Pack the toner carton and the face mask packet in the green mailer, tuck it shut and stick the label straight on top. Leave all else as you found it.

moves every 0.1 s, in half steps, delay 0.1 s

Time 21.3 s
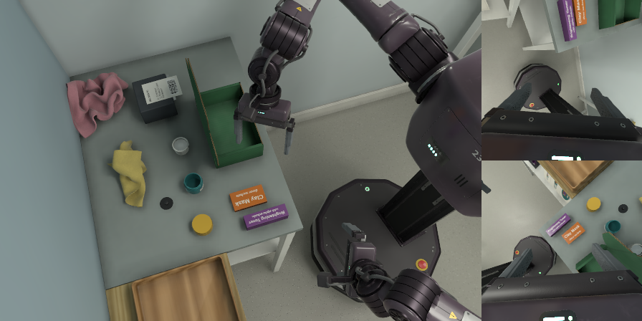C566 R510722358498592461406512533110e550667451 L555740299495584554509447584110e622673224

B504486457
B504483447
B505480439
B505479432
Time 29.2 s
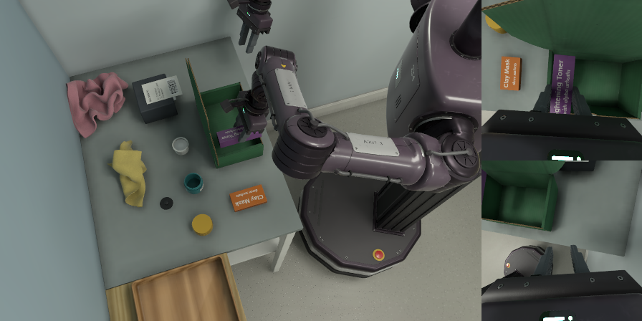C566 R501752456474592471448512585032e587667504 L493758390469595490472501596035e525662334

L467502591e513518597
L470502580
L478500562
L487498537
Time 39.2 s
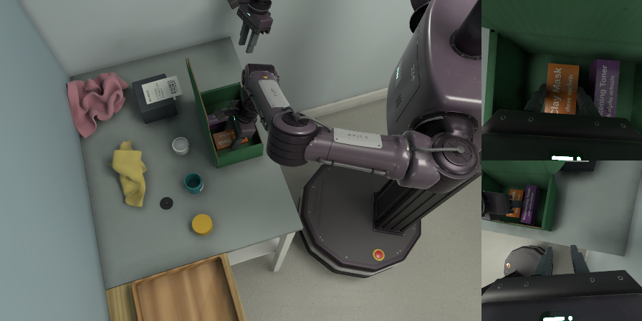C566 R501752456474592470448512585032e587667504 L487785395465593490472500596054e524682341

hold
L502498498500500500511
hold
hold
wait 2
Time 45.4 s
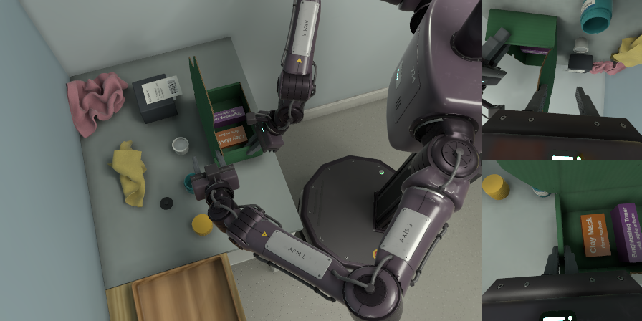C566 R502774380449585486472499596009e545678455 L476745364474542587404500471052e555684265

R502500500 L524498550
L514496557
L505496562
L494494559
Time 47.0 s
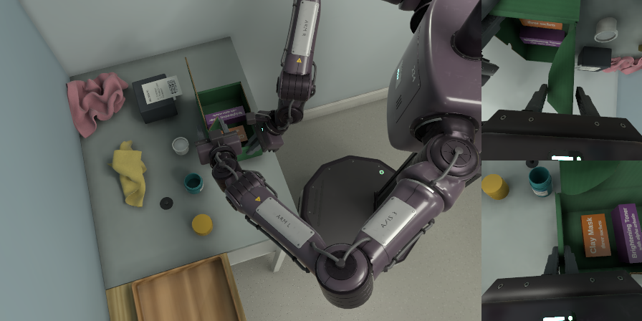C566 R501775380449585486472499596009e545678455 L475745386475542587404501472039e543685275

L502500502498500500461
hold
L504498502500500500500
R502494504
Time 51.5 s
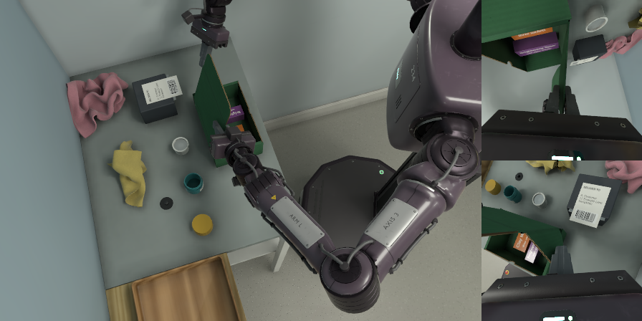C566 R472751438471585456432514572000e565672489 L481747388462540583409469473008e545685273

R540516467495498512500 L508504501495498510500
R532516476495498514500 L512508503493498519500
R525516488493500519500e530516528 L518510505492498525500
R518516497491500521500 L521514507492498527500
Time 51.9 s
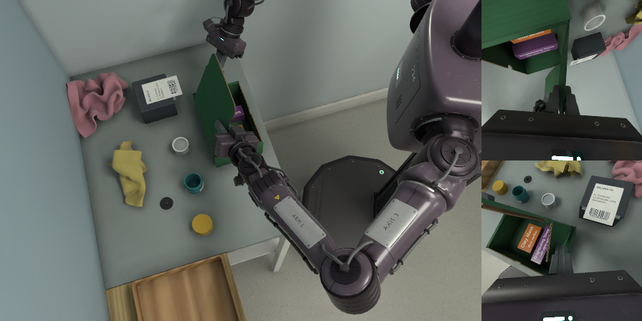C566 R479754432462580453430508571000e573675497 L483748389457539582413458475008e546686272

R514516501492498525500 L521516507492500529500
R514516501492498527500 L521518507492500529500
R512516503490498529500 L521518507490500529500
R510516503490500529500 L520520505490500529500
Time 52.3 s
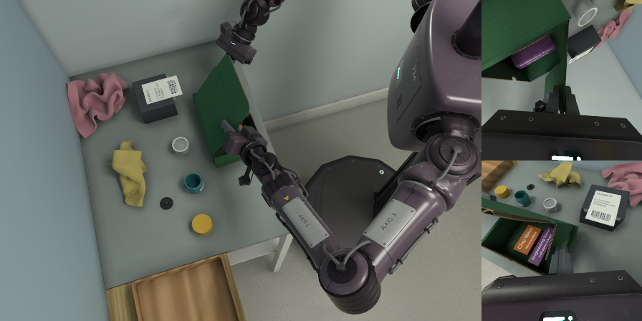C566 R482758433448568448429500571000e581682503 L487750390449534579424439478009e545689273

R512516503492500525500 L518522505492500527500
R512516503493500521500 L516522505492500525500
R509514507495500518500 L514520503492500523500e495532512
R503512516495498512500 L512518503493500521500
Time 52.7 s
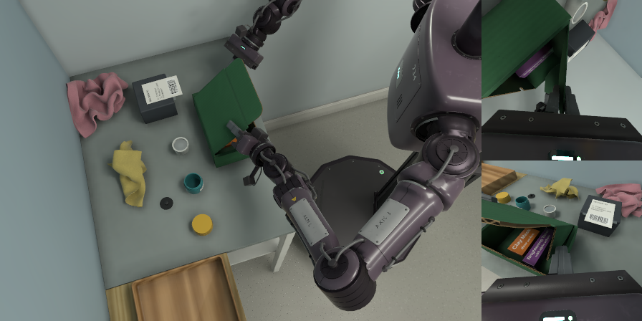C566 R484762434437555445431491571000e587688505 L490754391443528577439423482008e544695275

R497506538498498502500 L508512501497500512500
R490494559503500492500
R486464553507504481500
R482432529506508475500
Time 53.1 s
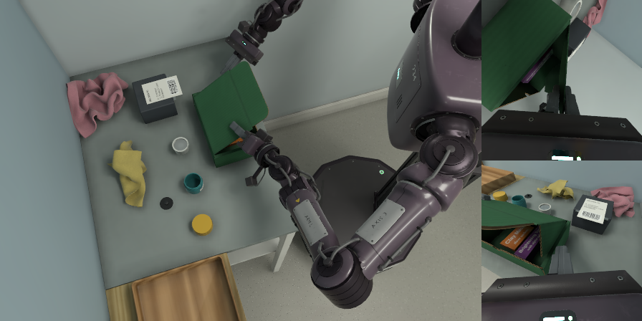C566 R482762444437556446430491571000e589685506 L492756391441525577445418484008e544697276

R483412509508512473500
R490412495510514473500e475444486
R506426468510518473500e466444478
R524446442512522473500e462446473
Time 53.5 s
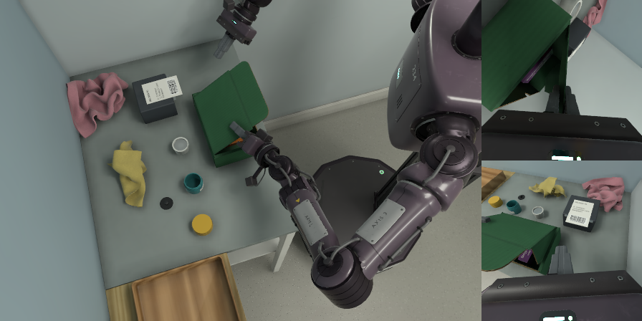C566 R479744445444570455437500577000e585674504 L492756391441525577445418484008e544697276

R538468423514524475500
R546482410514524477500
R547488406512524477500
R547488408512524477500
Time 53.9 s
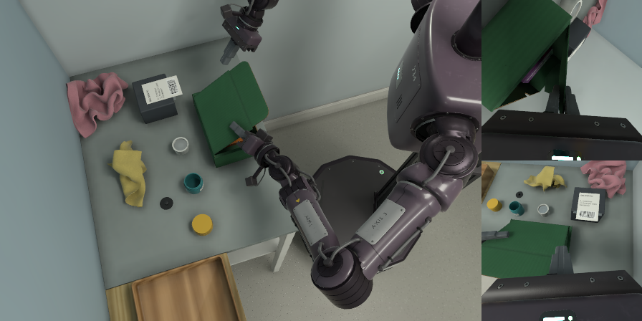C566 R488738427452583471452503588000e574665495 L492756391441525577445418484008e544697276

R550492410513524479500
R552494416513522481500
R553508436509516485500
R551524456505510490500e471494458
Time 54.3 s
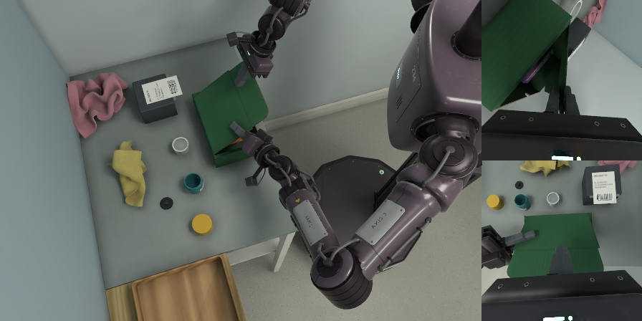C566 R498736409461591486467500595000e561659480 L492756391441525577445418484008e544697276

R546536477e485504481
R541544491500502498500e492514497
R532554500
R520560505
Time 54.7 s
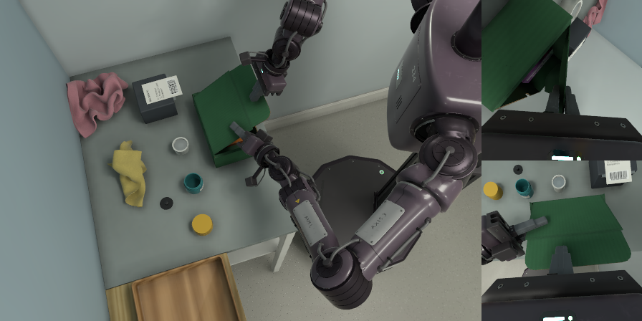C566 R507744404464593489471500596000e559661477 L492757391441526577445418485009e544697276

R504564502
R492562499 L496492502504498500500
R482552495 L498494502504498502500
R477544494 L502490504504498504500
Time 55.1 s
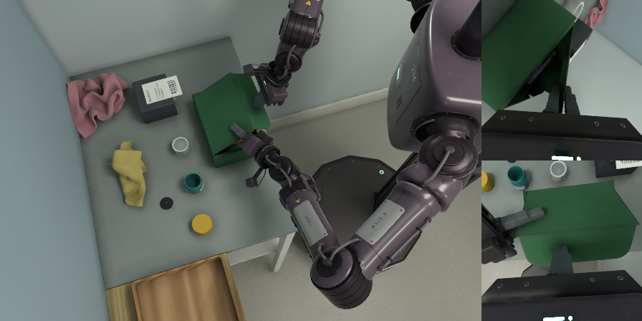C566 R507756404464592489471500596000e556667476 L492758391441527576446417487009e544697276

R480536495 L504492504502500506500
R484528497 L510500505501502508500
R490516499 L514510505497502512500
R498512500 L516514505497502514500
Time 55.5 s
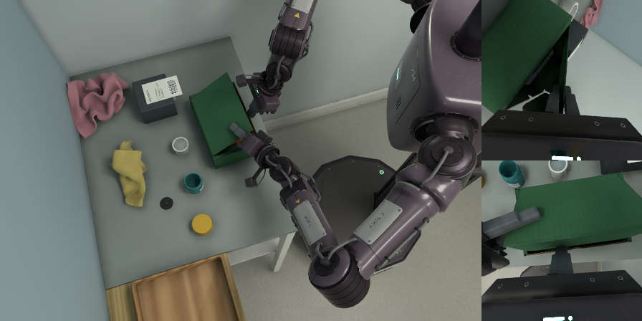C566 R503763402465593489471500596000e553671473 L491757391438523575451414486008e543699277

R500512502 L514514505495502514500
R502512502 L514514505495504514500
R502512502 L512514505495504514500
R502510502 L512516505495502514500
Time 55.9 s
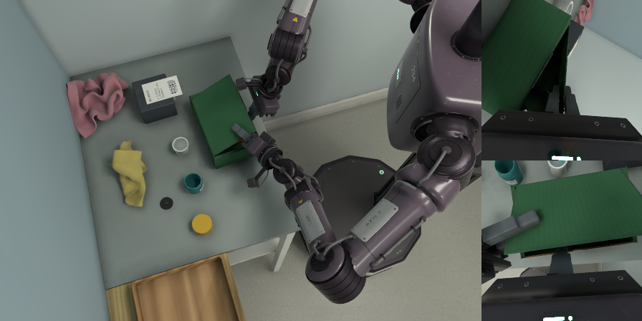C566 R504766403465593489471500596000e553672473 L493760392436518575461409489008e542703280

R506506504 L512514503497502514500e503526508
R511498507 L510512503497502510500e506526506
R511472511 L510508503498502506500
R507444516e517466519
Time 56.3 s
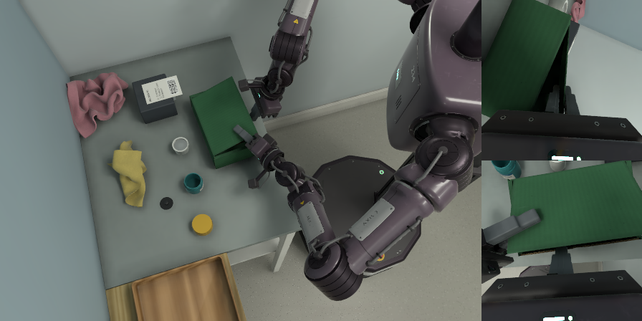C566 R506767404465593489471500596000e554672475 L493762392434514574470405492008e543707281

R497428516e519460517
R479428516e515464509
R452450507
R434478503
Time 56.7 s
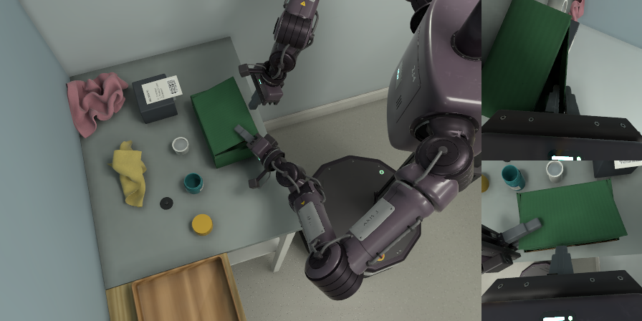C566 R503753407464593489471500596000e557664477 L494762392435514574470405492008e543707281

R450512500 L502504500
R478532502
R498534504
R506524504
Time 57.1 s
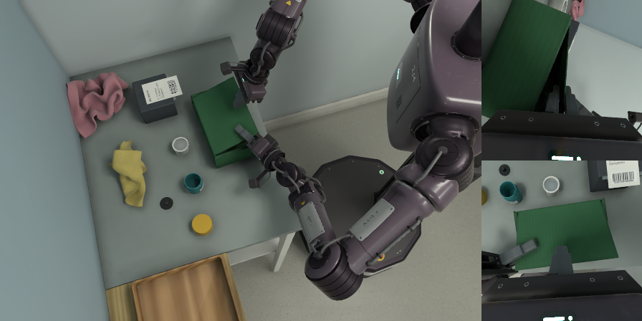C566 R494756407465593489471500596000e555667474 L494762392435514575471405492008e543707281

R506512504
hold
hold
L502500500500500498516
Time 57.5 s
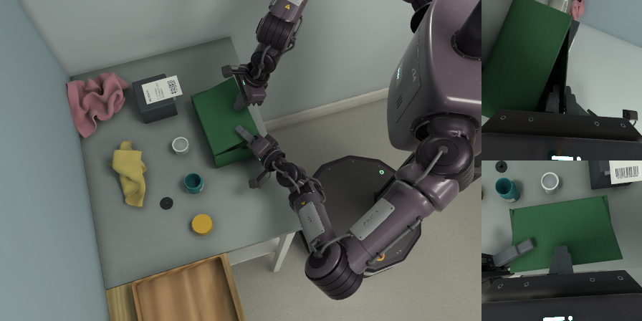C566 R494758407464593489471500596000e555668475 L494763392435514575471405492008e543708281

hold
hold
hold
hold
hold
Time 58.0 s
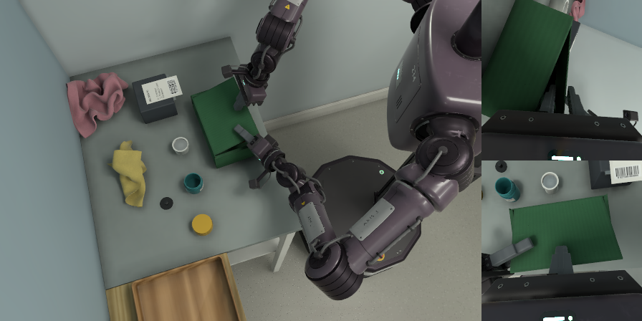C566 R494758407464593489471500596000e555668475 L494763392435514575470405492025e543707281

L502496500
L509496491
L519494483
L524494476
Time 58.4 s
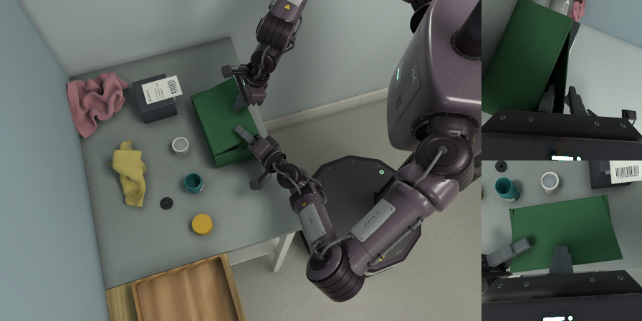C566 R494758407464593489471500596000e555668475 L496762390435514575470405492025e545707279

L526492474
L524492474e524498474
L524492476e530502472
L528492472
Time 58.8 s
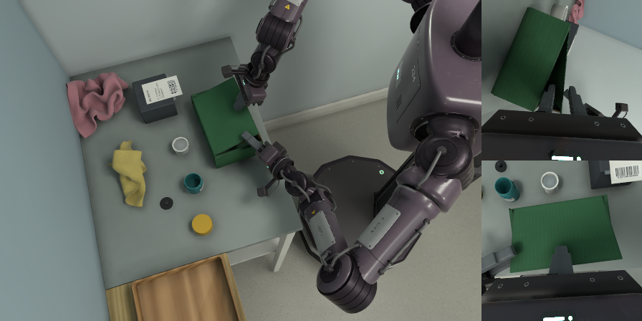C566 R494758407464593489471500596000e555668475 L501761384435514575470405492025e550706273

L530492468
L530494468
L528494472
L519496485
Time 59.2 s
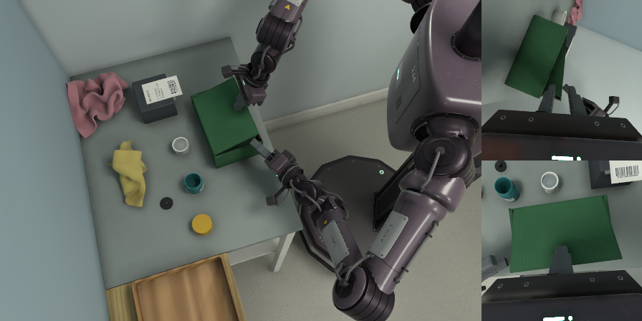C566 R494758407464593489471500596000e555668475 L507760377435514575470405492024e556703267

hold
L502500502
hold
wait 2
R506512502 L494492504487502493476
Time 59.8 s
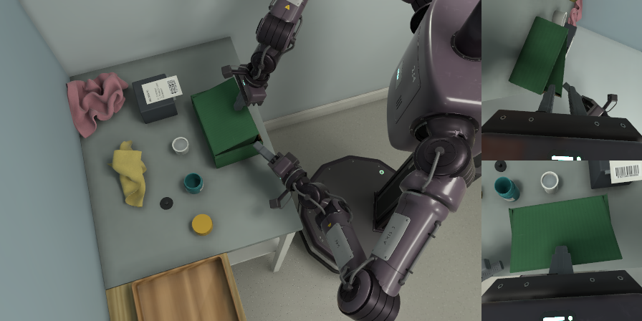C566 R494758407464593489471500596000e555668475 L508760376435514575470405492024e557703267

R510524501 L486486507475502486500
R510526501 L482480507464502481500
R510526501 L482478507458504477500
R508524501 L482476507456504477500e482444503
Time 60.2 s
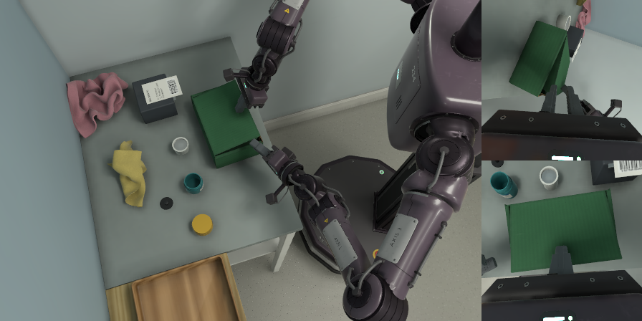C566 R495763407464593489471500596000e554671475 L504757378439536571459409511003e559693263

R506522502 L482478505456504477500e459444521
R504520502 L480476503456504477500e440444536
R506520502 L480476501454504477500
R506518504 L482476501454502477500
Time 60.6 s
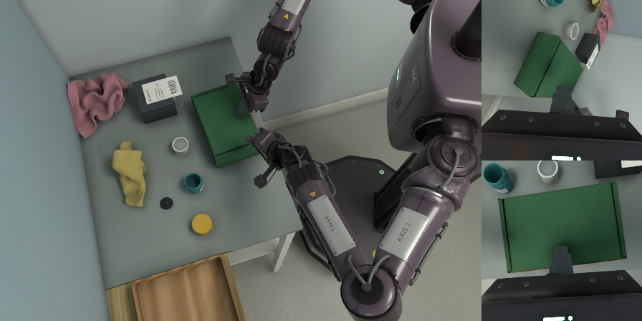C566 R496768407464593489471500596000e554674475 L500751379449566556447425540000e548681270

L486478501462500479500
L490486501473500484500
L496494500485502491500
L502498502494502496500
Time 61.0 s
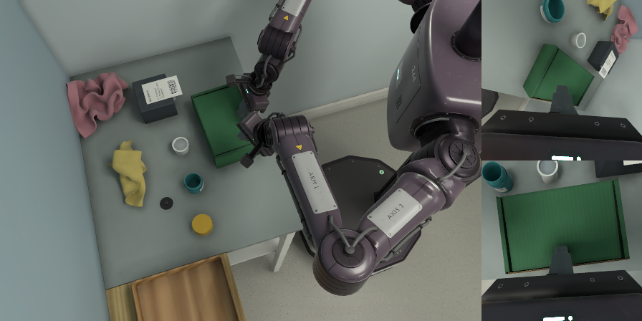C566 R496769407464592489471500596000e554674475 L496747378459583538438445556000e539673281

hold
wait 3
L502500502
hold
L502500502
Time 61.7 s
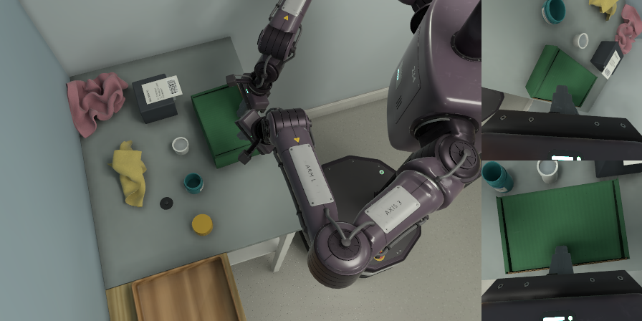C566 R496769407464592489471500596000e554674475 L496748379460584537438446557000e538673282

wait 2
R504488504500500498536e500490498
R502464506498502498500e506474504
R489442511488510501500e520480527 L502498502
R478438522476520502500e529494542
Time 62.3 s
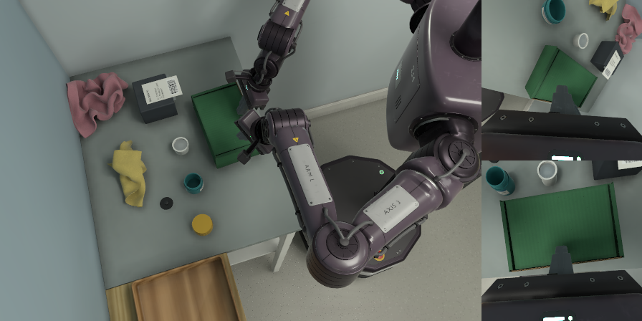C566 R495762408464592486474504596000e556671478 L496748379460584537438446557000e538673282

R466450533466530502500
R460466535462532503500
R461476537460532503500
R458478535460534503500
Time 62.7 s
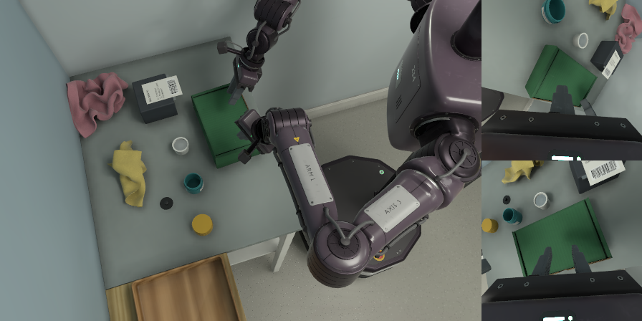C566 R487754415457586471496530595036e565674489 L496747379460584537438446557000e538673282

R458482535460534503500
R458486535460532503500
R461490537460532503500
R461496539460534503500
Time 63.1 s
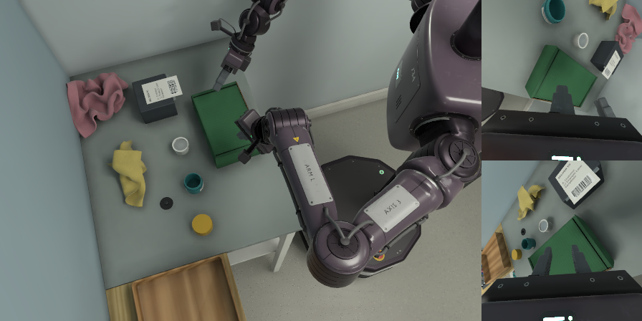C566 R477751423447574459518557580036e572682497 L496747379460584537438446557000e538673282

R459502539460534503500
R459506537460532503500
R459510539460534503500e512538505
R459514539460534503500e508536501
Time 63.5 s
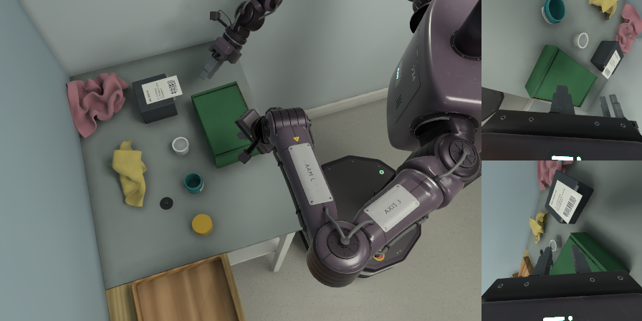C566 R468752432435560454535578552036e577690500 L496747379460584537438446557000e538672282

R461516539462532505500
R463516537464532505500
R468512532470526502500
R478510522478518502500
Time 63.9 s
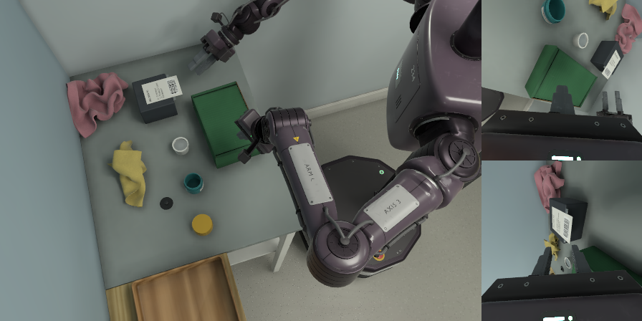C566 R459756440423546456542589520036e579698500 L496747379460584537438446557000e538673282

R489502511488510501500
R500500502496504500500
hold
hold
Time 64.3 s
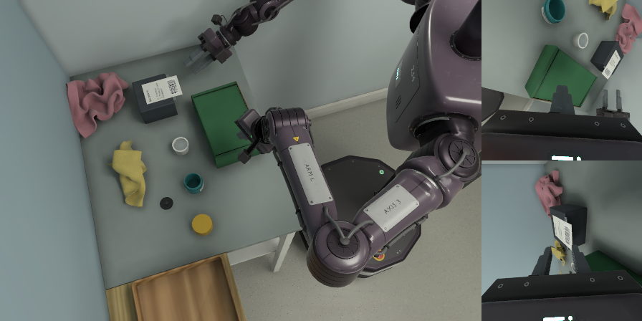C566 R457757442421543457542590513036e579700499 L496748379460584537438446557000e538673282

hold
hold
R502498498
R502498496
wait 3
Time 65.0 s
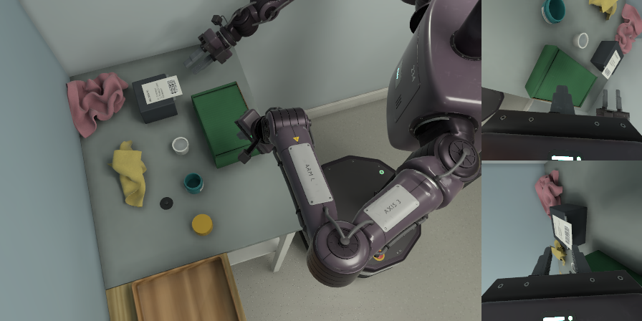C566 R457757442421543457542590513036e579700499 L496748379460584537438446557000e538673282

R495518492498500506500
R487536487497500512500
R479544482495500514500
R473538482495500512500
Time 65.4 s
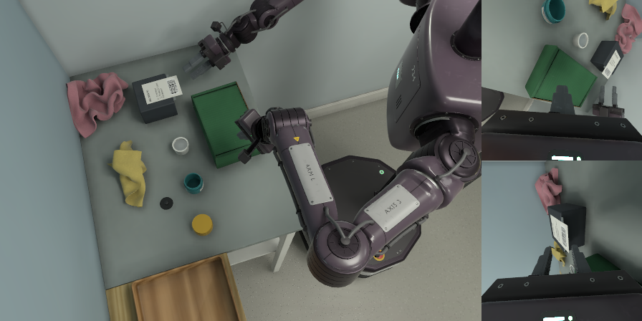C566 R454763439418537456536593511036e576706495 L496748379460584537438446557000e538673282

R471526482499498508500
R467508484
R471502486
R479500489
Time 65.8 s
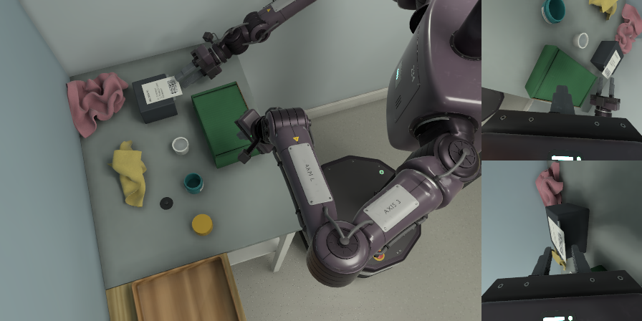C566 R447767436417533455532594511036e570710489 L496748379460584537438446557000e538673282

R492500495
R500498500500502500500
R502498500
hold
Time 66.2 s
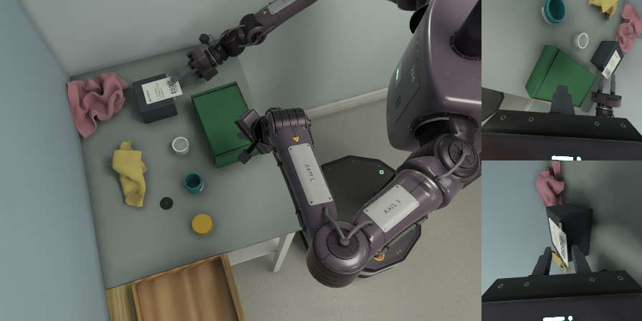C566 R445767435417534455532594510036e569710487 L496748379460584537438446557000e538673282

R502498498500500500464
hold
hold
hold
hold
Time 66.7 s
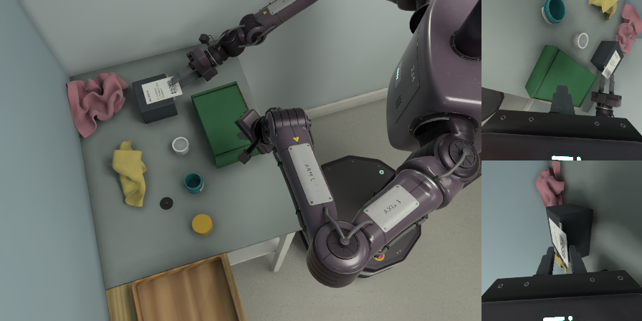C566 R445767435417534455533594510012e569710487 L496748379460584537438446557000e538673282

hold
R504498502
R512488503
R518470505
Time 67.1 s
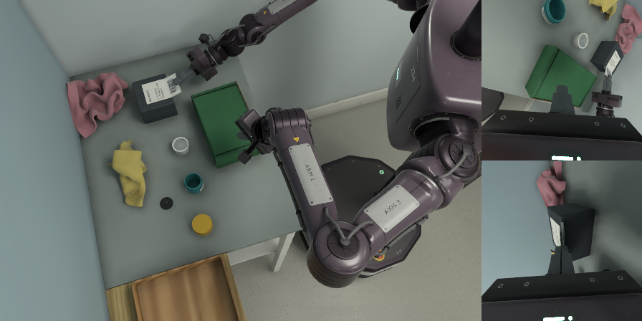C566 R445766435417533455532594510000e569710488 L496748379460584537438446557000e538673282

R527456508
R528448504e516472525
R539452491498498502500e520474527
R552458476498498504500
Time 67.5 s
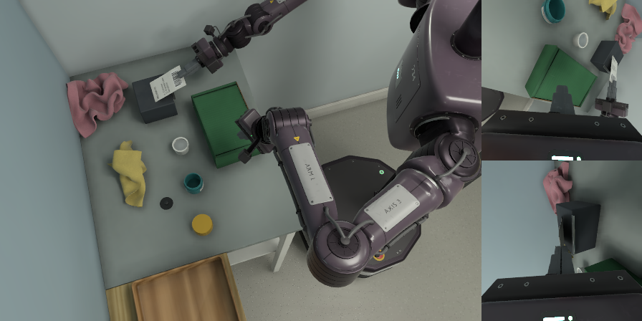C566 R452756435417533455532594510000e575704495 L496747379460584537438446557000e538672282

R565466463498498504500
R575470454498498506500
R581480450499498508500
R581486450497498508500
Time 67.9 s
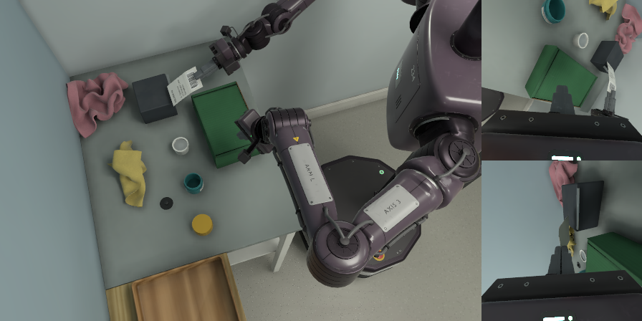C566 R468750426416529454528596510000e584703501 L496747379460584537438446557000e538673282

R577494450496498506500e523506510
R577500450498498506500e519508507
R575504450499498508500e516514503
R573508455496498506500
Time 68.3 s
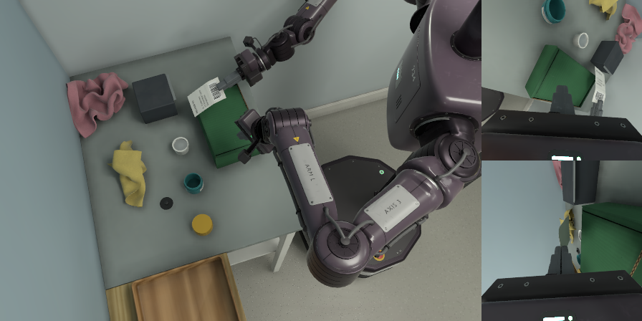C566 R487750414415523452522597508000e589705503 L496747379460584537438446557000e538673282

R563508461496498506500
R550508468
R527504482
R510500493500500502500
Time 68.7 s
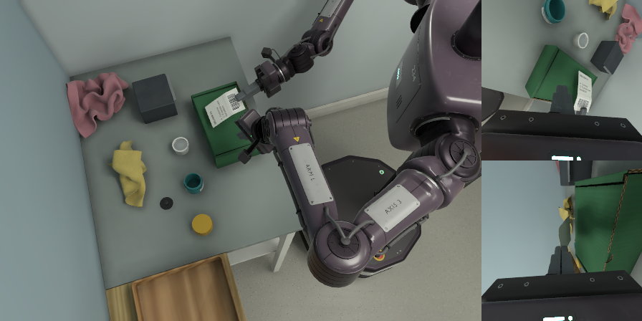C566 R495751409415521451520598507000e591708503 L496747379460584537438446557000e538673282

hold
hold
R502512500 L487504517
R502526500 L472510534
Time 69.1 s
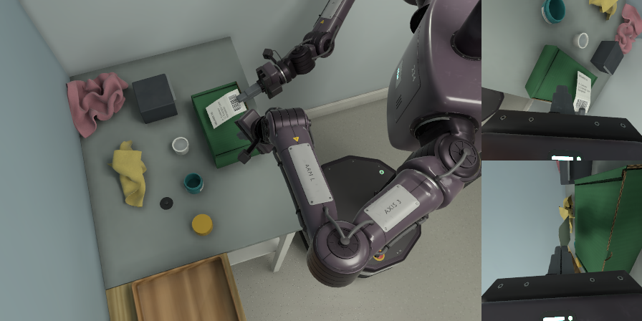C566 R495752409415520451519598507000e591709502 L495748380460584537438446557000e537673283

R500534500 L463516543500498500500
R500534502 L459516545
R502532502 L459516547
R504532500 L459514547e472504558
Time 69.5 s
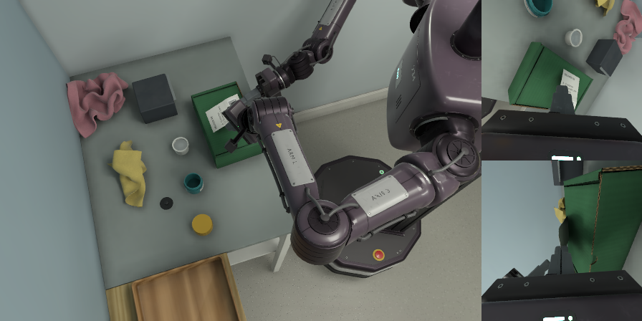C566 R495760409415520451519598507000e590713501 L486752390460584536438446556000e530674294

R504532500 L459514545e476504556
R502526498 L461518543e478510556
R502516498 L471530536
L480540524
